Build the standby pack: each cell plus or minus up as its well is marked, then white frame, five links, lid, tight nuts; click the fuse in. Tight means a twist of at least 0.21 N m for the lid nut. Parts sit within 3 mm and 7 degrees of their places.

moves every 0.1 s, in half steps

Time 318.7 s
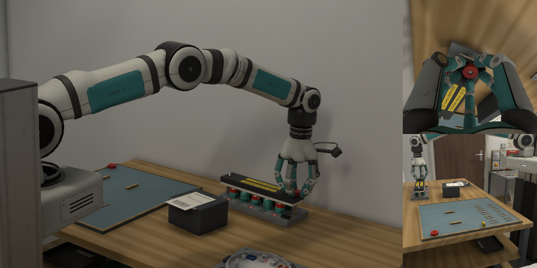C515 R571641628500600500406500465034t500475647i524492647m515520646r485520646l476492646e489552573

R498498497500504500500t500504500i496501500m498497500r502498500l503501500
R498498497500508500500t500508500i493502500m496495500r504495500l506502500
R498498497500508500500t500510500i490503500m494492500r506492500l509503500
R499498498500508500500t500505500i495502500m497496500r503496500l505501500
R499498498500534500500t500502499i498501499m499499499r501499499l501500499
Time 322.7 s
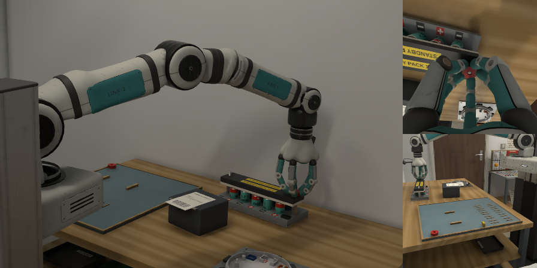C515 R571642628500600501512501401021t500481647i516493646m514511646r491516646l481497646e489551572

R496496498500520500500t501516491i485519487m477495489r503476487
R496496498499520498500
R498496497499520498500
R498496497500520500500
R496496498500520500500t501515492r503475487l521500488
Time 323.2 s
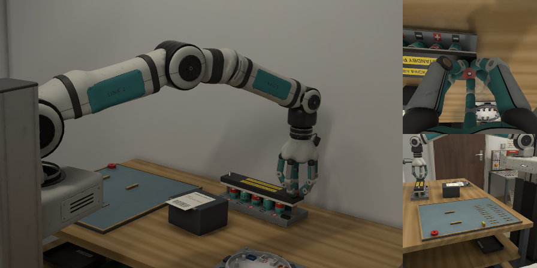C515 R572642628501600500497501400021t500483646i515495645m513512646r489518647l488485644e489551572

R495494497500516500500t501514492i488516490r504474486l513510492
R493496498t501515492i488507492l513513491
Rt501514492i488506493l513515491
Rt501514492i489505493m480493489l513516490
Rt501512493i490504494m484490489r508476486l514512490
Rt500505497i495502497m493496496r504489495l506506496
Rt500499500i500501500m500501500r500499500l501500500
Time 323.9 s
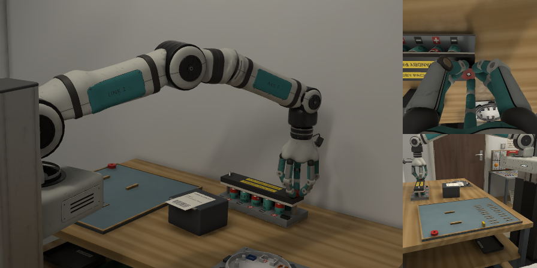C515 R572641628501600500490501400022t500483646i515499645m513512646r489520647l486486645e489551572

Ri500501500r499500500l500499500
Ri500501499m499502500r498500500l499500500
R494498499t500500499i500501499l499500500
R494496499t500499500i501500499m500502500r498501500l498500500
R494476499t500494499i506498499m502505499r495504499l494500500
R494450499t500490500i510494500m503509500r494505500l491503501
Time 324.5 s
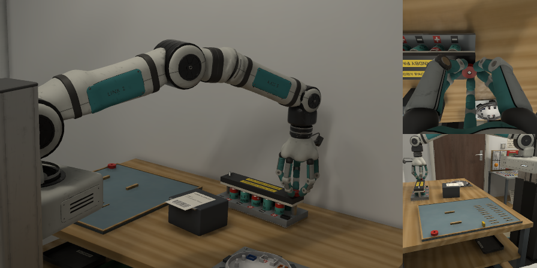C515 R571640628500600500490500401029t500479646i519499645m514516646r486521647l483485645e489550572

R497454500t500492500i509494501m503507500r496503500l491505501
R497480500t500496501i505495502r499500500l494505501
R499496498r501498500
hold
Ri500499500l499501500
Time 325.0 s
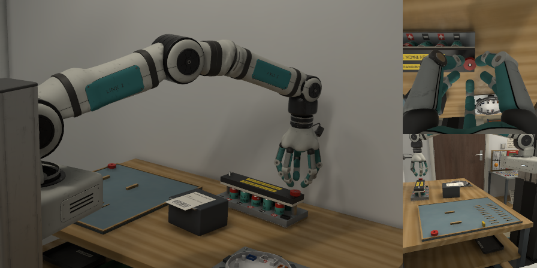C515 R571634628500600500490500401040t500472647i527492646m517523646r484523647l474491646e488548572

hold
B500502500
B501511500
B504526500
B506540500
B507550500
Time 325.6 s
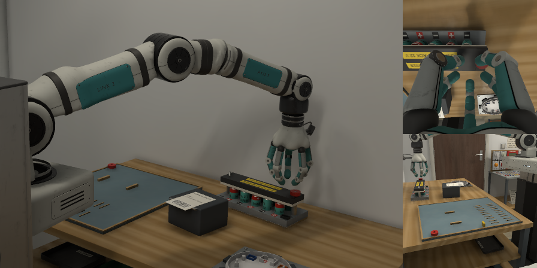C515 R563634633500600501490501401040t500472647i527491646m517523646r484523647l474491646e480547578

B507554500
B507552500
B506545500
B504533500
B502517501
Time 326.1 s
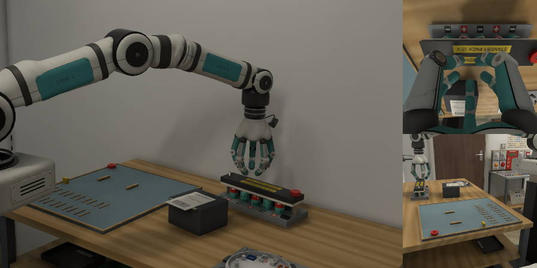C515 R541634649501600500490500401040t500472647i527491646m517523646r484523647l474491646e459548592

hold
hold
hold
hold
hold
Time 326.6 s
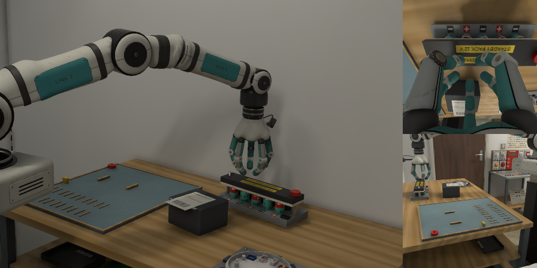C515 R541634649500600500490500401040t500472647i527491646m517523646r484523647l474491646e458548593

hold
hold
R494498502500496500500
R472498517500476500500
R449496532500454500500
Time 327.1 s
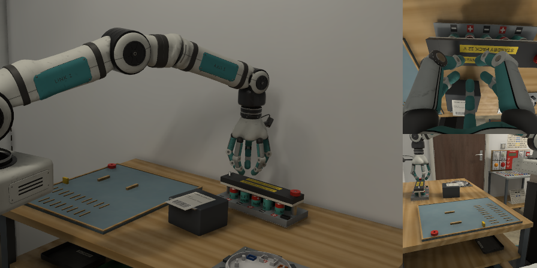C515 R538634651500600500498500400040t500472647i527491646m517523646r484523647l474491646e457546594

R431496545500438500500
R421498552500428500500
R418498554500426500500
R419496556500426500500
R419496556500424500500
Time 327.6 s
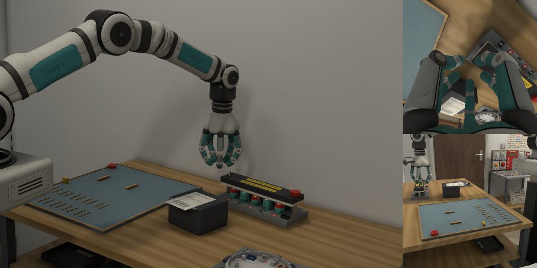C515 R518634665501600500560500420040t500472647i527491646m517523646r484523647l474491646e447537600

R418498554500424500500
R418500554500424500500
R421498555500424500500
R420500553498426501500
R420502553500426503500
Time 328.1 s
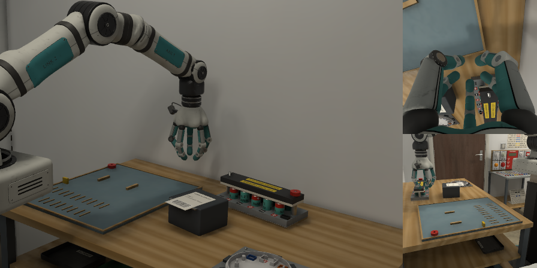C515 R496634681501600500598499480040t500472647i527491646m517523646r484523647l474491646e436533607

R421506555501424502500
R421512555500424500500
R418516554500424500500
R420520553501426502500
R421522555501426502500
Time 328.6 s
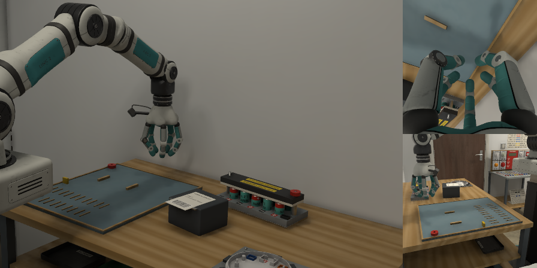C515 R473638696500600500587500550040t500472647i527491646m517523646r484523647l474491646e427535614

R421524555500424500500
R421526555500424500500
R422524554501424502500
R422524554501424502500
R421524552500426500500
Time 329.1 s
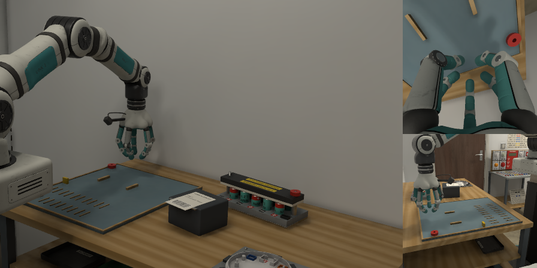C515 R452645712500600500531500595040t500472647i527491646m517523646r484523647l474491646e418545623

R421524552500426500500
R426524551501430502500
R438520541501440502500
R454514532503454500500
R477506516503476500500
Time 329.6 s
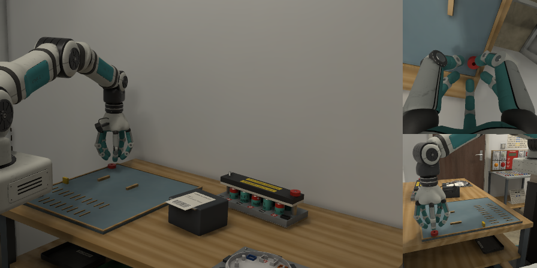C515 R433652725500600500472500596040t500472647i527491646m517523646r484523647l474491646e409558630

R491500502
R500496497500500500500
hold
R502498496
R502502496
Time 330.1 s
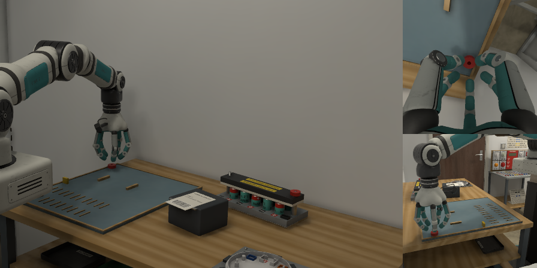C515 R432652726500600500469500595040t500472647i527491646m517523646r484523647l474491646e409560631

R502514493
R503528490
R502528493
R502520496
R500510497
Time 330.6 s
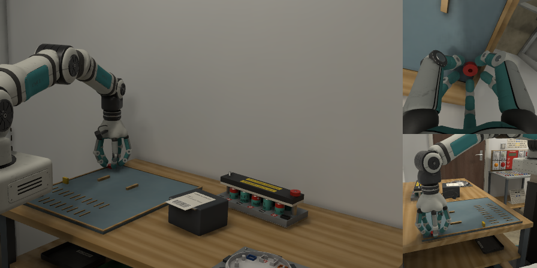C515 R433658725500600500469500595040t500472647i527491646m517523646r484523647l474491646e409562631

R500506497
hold
hold
hold
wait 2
R503496495
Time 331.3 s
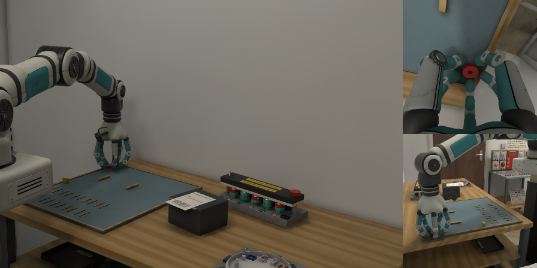C515 R433659725500600500469500595040t500472647i527491646m517523646r484523647l474491646e409563631

hold
hold
hold
Rt500502500i499500501r501498500l501501501
R499500496t500506500i496501501m497497501r503495500l504502501
Rt500509500i492502500m495494501r505493500l508503500
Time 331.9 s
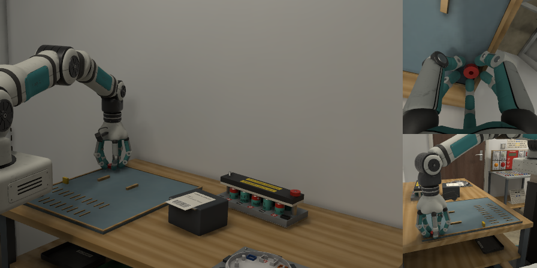C515 R433659725500600500469500595035t500475647i525492647m516522647r485520647l475492647e409563631

R500496497t500511500i490503500m494491501r505493500
R502494496t500506499i494502499m497495499l506502499
R502492496t500502500i494502500m496494499l506502500
R502486496t500503498i495502497m496494496r504494496l504501498
R502478496t500507497i491503495m492489494r507490494l508502496
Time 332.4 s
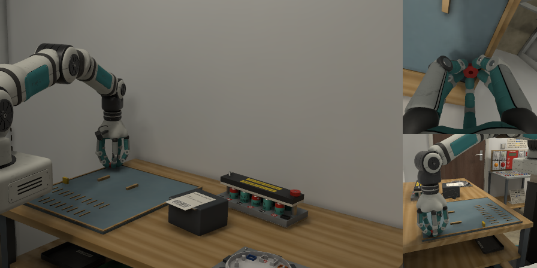C515 R433657725500600500469500595024t500481647i519493648m513517648r488516647l482494647e409562631

R500468497t500510495i487505492m491488492r509488492l511504493
R500462497t500507496i492504495m494492495r506492495l507503495
R499474496l507503496
hold
Ri492503496
hold
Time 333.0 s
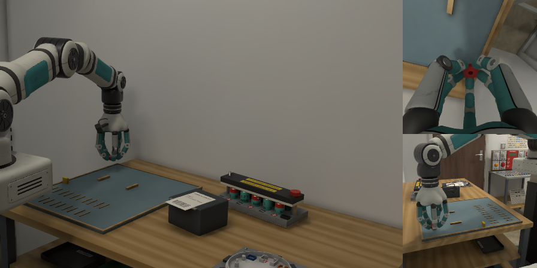C515 R433652725500600500469500595023t500482646i519493646m512517647r488516647l482494646e409558630

R508496494501496502500
R534488476501482502500
R567482455500466500500
R591478441500454500500
R600476433500450500500t500508497i490504495m494490495r507490494l508504496
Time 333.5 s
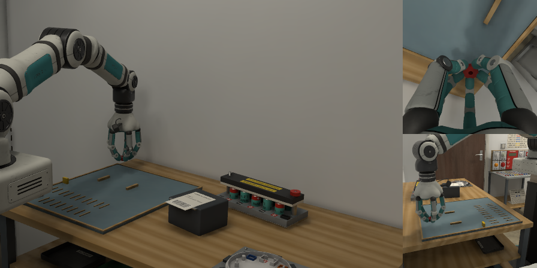C515 R446649717500600500448500586023t500482646i519493646m512517647r488516647l482494646e415550626

R602474432500448500500t500509496i489505494m493489494r508489493l510504495
R602476432500446500500
R603476434500446500500m493488493
R603476434499446498500r508489493
R603476434499446498500
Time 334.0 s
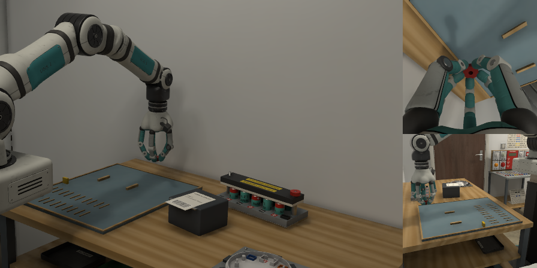C515 R474643699500600500413500550023t500482647i519493646m512517647r489516647l483494646e428541617

R602476432500448500500
R602474432500448500500
R602476432499446498500
R603478434499446498500
R603476434500446500500
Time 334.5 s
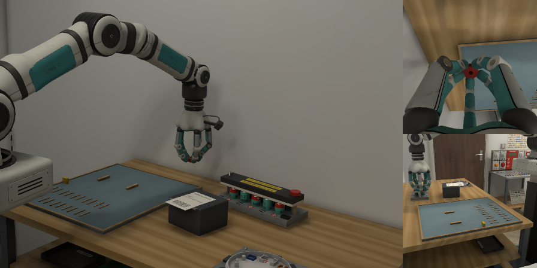C515 R502637681500600500400500501023t500482647i519493646m512517647r489516647l483494646e440540608

R602476432502446499500
R599478435502448499500
R583480444500456500500
R565484456499466498500
R536490474499480498500
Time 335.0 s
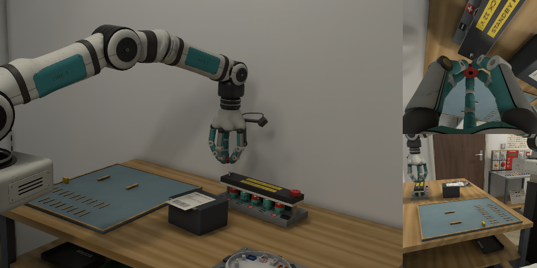C515 R527632666500600500409500459023t500482647i519493646m512517647r489516647l483494646e452547601

Rt500508496i491505495m494491495r506490494l508503496
Rt500507497i492504496m495492496r505491495l506502497
hold
hold
R499498498t500507496r506492495
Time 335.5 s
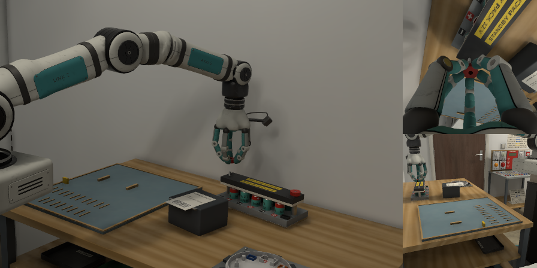C515 R529631665500600500410500456023t500482647i519493647m512517647r488515647l482494646e452548600

R498506501
R497518502502500499500
R497526502
R500524500
R502518499
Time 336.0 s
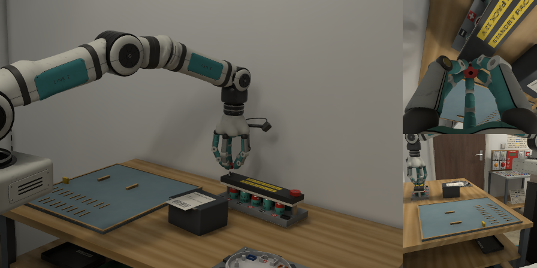C515 R529636666500600500410500456023t500482646i519493647m513517647r488516647l482494646e453550601

R500510497
R496506498
R496504498
R496502498
R499504498
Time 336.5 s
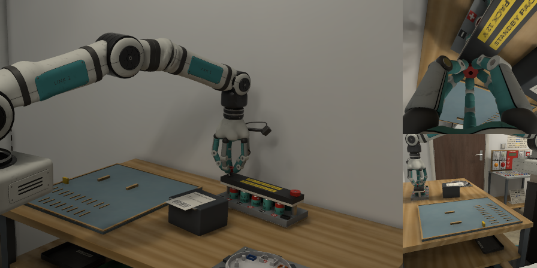C515 R529639666500600500410500456023t500482646i519493647m513517647r488516647l482494646e453551601

R499506498
R499504498
R499502498
hold
Ri492504496m494491495r506490495
Rt500508496i491505495m493490494r507489493l508503496
Ri489505494m492489493r508488493l509503495
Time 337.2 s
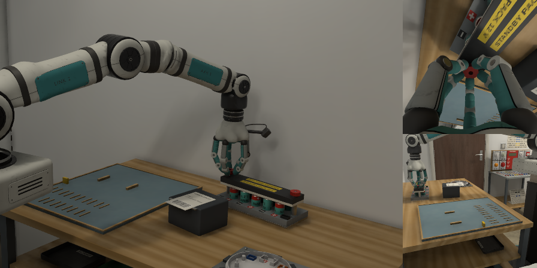C515 R528640666500600500410500456023t500482646i519494647m512517647r488516647l482494646e453552601

R499498498500524500500t500510495i488506493m491488492r509487491l511504494
R498498497500566500500m492487492
R498498497500594500500
R498498497500602500500t500509496i489505494m493489494r507488493l510503495
R498498497500602500500t500510495i488506493m491488493r508487492l511504494
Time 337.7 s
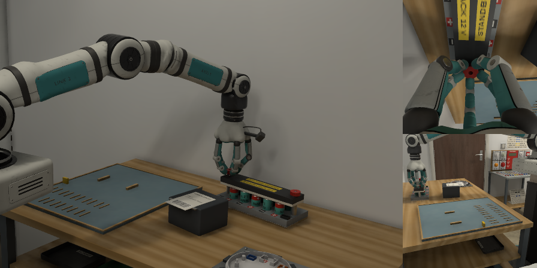C515 R529640665500600500401500516022t500482646i518493646m512517647r489516646l483494646e453552601

R496498498500604500500
R496498498500604500500
R496498498500604500500
R497498500500604500500
R497498500500602500500
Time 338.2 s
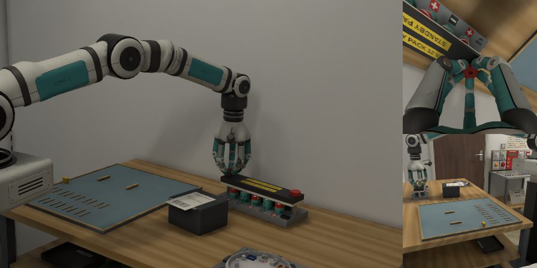C515 R529640665500600500459500591022t500482647i518493646m512517647r489515646l483494646e453552601

R497498500500602500500
R497498500502604499500
R497498500502604499500
R498496501501604502500
R498496501501604502500
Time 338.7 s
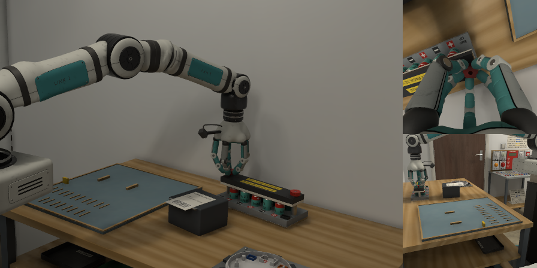C515 R528640665500600500553500585022t500482647i518493646m512516647r488515646l482494646e453552601

R498498501502604499500
R498496501500604497500
R498496501500602500500m493489493
R498496501500602500500
R500496500502604499500
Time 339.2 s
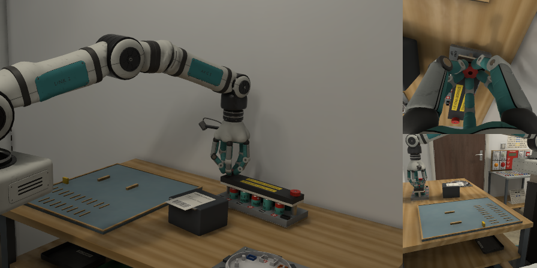C515 R528640665500600499600500503022t500482647i518493646m512517647r488515646l482494646e453552601

R500496500502604499500
R500496500502604499500
R500496500500604500500
R500496500500604500500
R500496500502604499500
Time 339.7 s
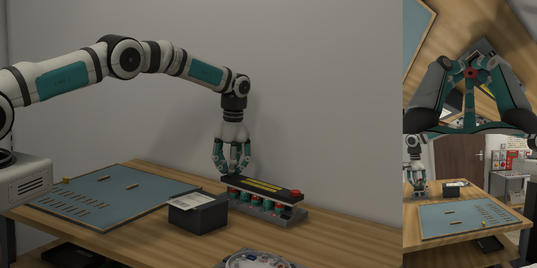C515 R528640665499600500557500418022t500482647i518493646m512517647r488515646l482494646e453552601

R500496500500604497500
R502496499500604500500
R500496497500602500500
R500496497500602500500
R499496498500594500500
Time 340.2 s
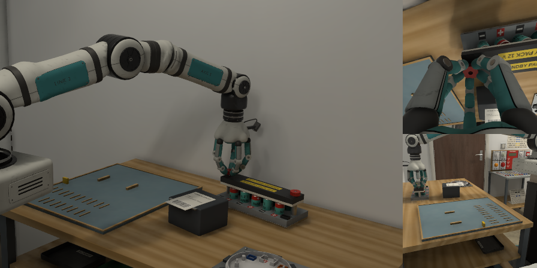C515 R528640666499600500464500407022t500482646i518493646m512517647r488515646l482494646e453552601

R499496498499556498500
R498496497499518498500
hold
hold
R498496497500496500500t500508496i492505496m495492496r506491495l508502496
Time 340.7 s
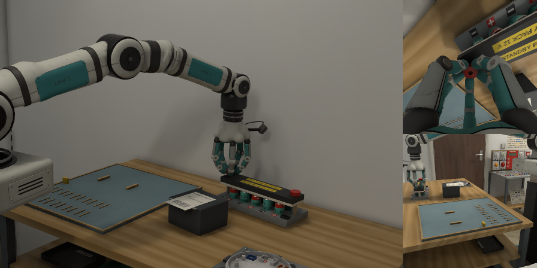C515 R528640666500600500442500419022t500482646i518493646m512517647r488515646l482494646e453552601

R499496498500492500500t500502499i498501499m498498499r502497499l503501499
R499496498500492500500t500499500i501500500m501500500r500501500l499500500
R499496496500484500500m501500500
R499498496502450499500t500499499m501500499r500501499
R499498498500414500500t500499499i501499499m501501499r500501499l499500499
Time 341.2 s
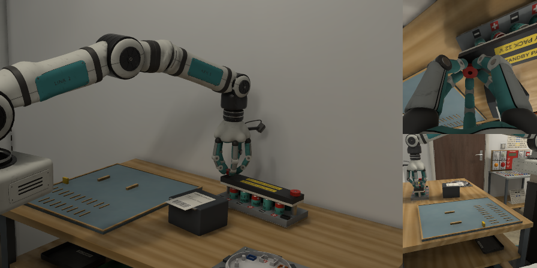C515 R528640665500600500460500408026t500480647i520493646m513518647r487517647l480493647e453551601

R499498498500398500500t500497500i503499500m502503500r499503500l497500500
R499498498500396500500t500495500i505498500m502503500r498504500l495499500
R498498497500396500500l494499500
R496498498500394500500i502500500r499501500l497499500
R497498500500394500500l499500500
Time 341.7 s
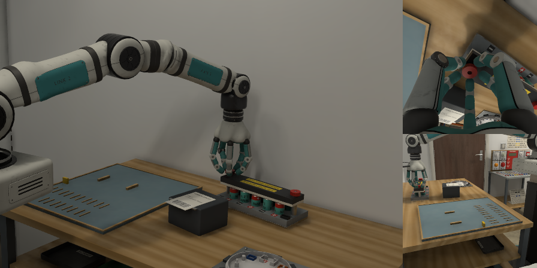C515 R528640665500600500555500416035t500475646i524492646m515521647r485521647l475492646e453551601

R499498498500394500500
R499498498500396500500
R498498497500396500500
R498498497500394500500
R499498498500394500500
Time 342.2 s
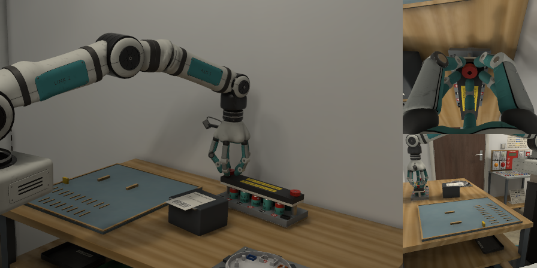C515 R528640665500600500600500501035t500475646i524492646m515521647r485520647l475493646e453551601

R499498498500396500500
R499498498500396500500
R499496498500394500500
R498498497500394500500
R498498497500396500500
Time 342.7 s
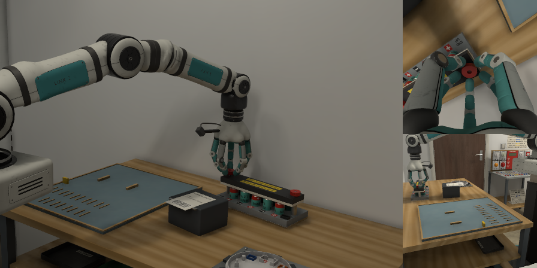C515 R528640665500600500553500585035t500475646i524492646m515521647r485520647l475493646e453551601

R499498498500396500500
R499498498500394500500
R499498498500394500500
R499496498500396500500
R496498498500396500500
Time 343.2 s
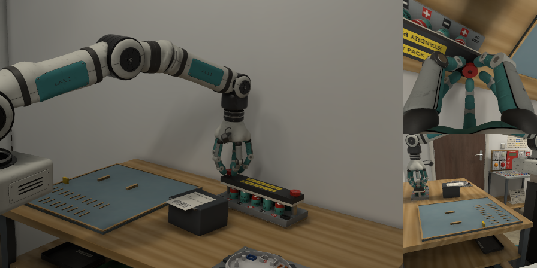C515 R528640665500600500457500590035t500475646i524492646m515521647r485520647l475493646e453552601

R496498498500394500500
R499498498502394499500
R499498498502396499500
R498498497499396498500
R499496498499394498500
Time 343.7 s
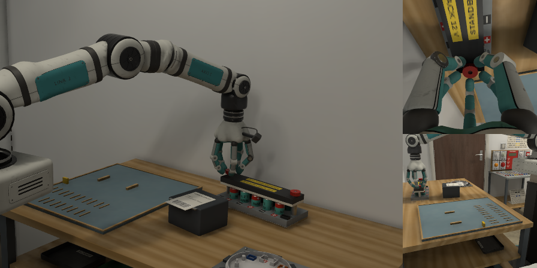C515 R528640665500600500401500513035t500475646i524492646m515521647r485520647l475493646e453551601

R499496498500394500500
R499498498500416500500
R498498497500458500500
hold
R499498498
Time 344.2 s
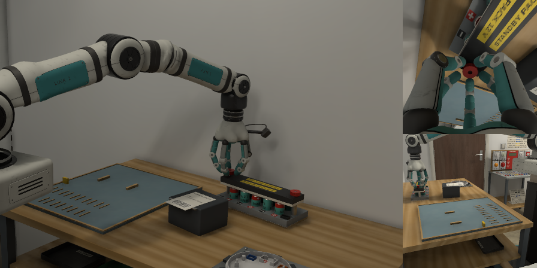C515 R528640665500600500411500455035t500475646i524492646m515521647r485520647l475493646e453551601

hold
hold
hold
hold
R496498498
R494498499
